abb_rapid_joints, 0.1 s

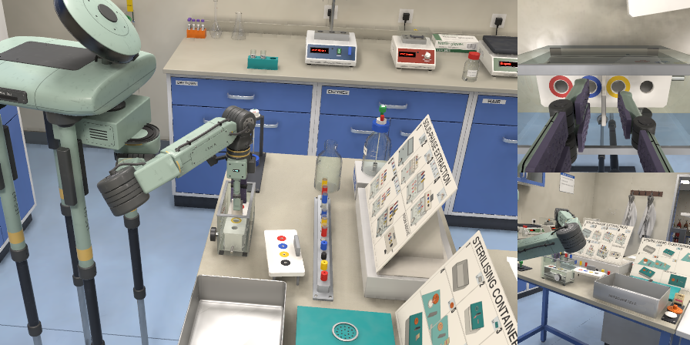R joints 72 107 -62 131 121 -99 53, 533 -5 127, 0 0 -100, 21 -98 0, 28. Torso joints 612. Base. Camera 992 -1361 1026, -25 84 -49, 95 30 3
MoveAbsJ [72.3,106.7,-61.7,131.1,121.4,-98.5,53.4], vmax, fine, tool0;
g_MoveTo 28.0;
Set_torso [611.9];
Set_base [0.0,0.0,0.0];

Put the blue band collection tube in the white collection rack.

MoveAbsJ [71.3,109.4,-57.9,126.6,125.3,-101.6,53.3], vmax, fine, tool0;
Set_base [-0.1,0.3,0.0];
